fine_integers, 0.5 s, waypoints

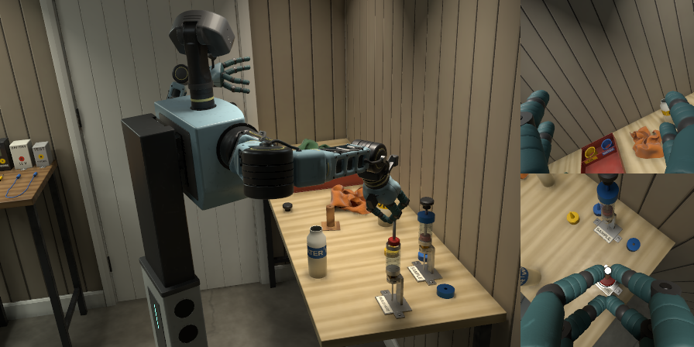R 371 -365 284, 48 19 -86, 37 -93 1, 2, tips 18 -9 131, 19 10 132, -19 4 131, -19 -7 131. L 368 388 515, 88 -47 -7, -46 -78 -43, 112, tips 19 66 131, 19 -66 131, -19 -66 131, -19 66 131. Base. Camera -435 -1293 902, 41 83 -38, 88 -47 -8
37086,-36493,28413,-28853,-5525,-8065,221,1804,-855,13128,1857,986,13162,-1857,415,13076,-1857,-681,13061,36803,38847,51534,20274,-10294,21177,11170,1858,6612,13103,1857,-6615,13101,-1857,-6615,13101,-1857,6615,13100,0,0,0

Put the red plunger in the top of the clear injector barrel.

36964,-36350,27804,-28855,-5517,-8079,0,1813,-300,12921,1907,24,12745,-1857,-385,12676,-1857,69,12711,36812,38867,51527,20275,-10296,21175,11170,1858,6612,13103,1857,-6616,13100,-1857,-6616,13100,-1857,6616,13100,-1,-1,0
